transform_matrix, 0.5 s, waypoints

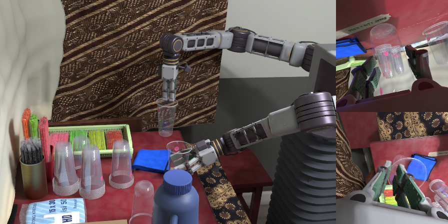R 684 -265 231, 0 0 -100, 38 93 -1, 15. L 704 66 94, 91 -1 -42, 1 100 0, 70. Camera 993 1323 930, -17 -89 -43, -98 17 4
right matrix: -0.927 0.376 -0.005 0.684 0.376 0.927 -0.005 -0.265 0.003 -0.006 -1.000 0.231; gripper: 0.015
left matrix: -0.420 0.005 0.907 0.704 0.000 1.000 -0.006 0.066 -0.908 -0.003 -0.420 0.094; gripper: 0.070

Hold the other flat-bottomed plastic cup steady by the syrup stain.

right matrix: -0.927 0.376 0.001 0.685 0.376 0.927 -0.007 -0.299 -0.003 -0.006 -1.000 0.167; gripper: 0.006
left matrix: -0.422 0.002 0.907 0.704 -0.004 1.000 -0.004 0.067 -0.907 -0.005 -0.422 0.094; gripper: 0.069
